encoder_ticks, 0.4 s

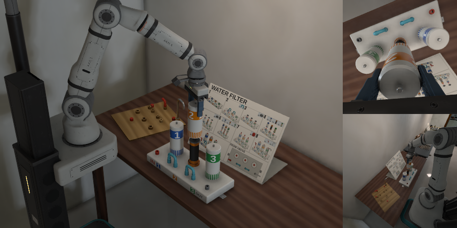R joints 42 16 111 0 54 -26, 406 -308 313, -1 0 -100, 27 96 0, 59. Torso joints 538. Base. Camera -796 -1515 1375, 56 63 -54, 75 -67 0
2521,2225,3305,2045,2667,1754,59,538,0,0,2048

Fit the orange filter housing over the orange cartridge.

2520,2277,3340,2045,2581,1756,49,538,0,0,2048
